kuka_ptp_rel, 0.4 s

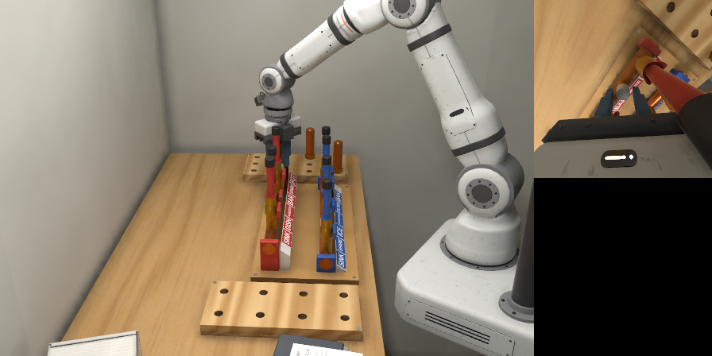R joints -4 24 104 0 51 22, 572 36 129, 0 0 -100, -30 -95 0, 34. Torso joints 473. Base. Camera -246 1136 749, 55 -71 -43, -80 -61 -2

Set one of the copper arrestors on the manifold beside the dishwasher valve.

PTP_REL {A1 0.06, A2 -1.14, A3 -0.93, A4 0.01, A5 2.05, A6 -0.06}
